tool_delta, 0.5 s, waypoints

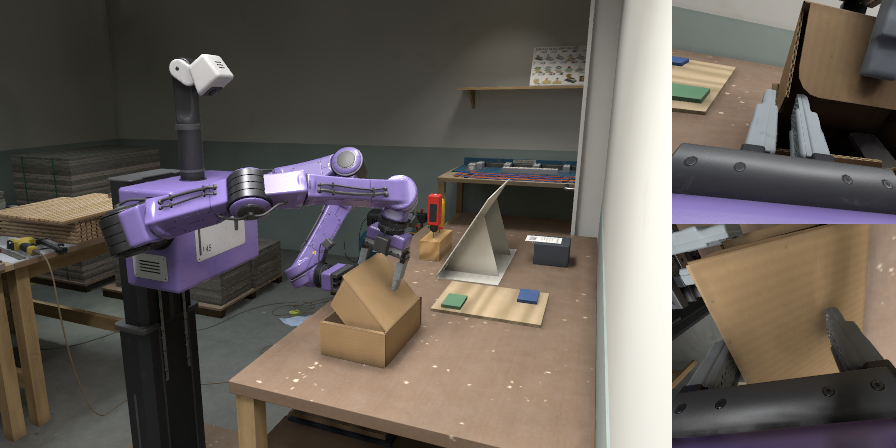R 95 427 1242, -22 97 12, 85 25 -46, 80. L 84 470 1332, 88 -3 -48, -48 0 -88, 18. Base. Camera 574, 0 23 97, 100 1 0

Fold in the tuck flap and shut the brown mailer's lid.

R500499510490500500497 L500448468500500500512 B500500500
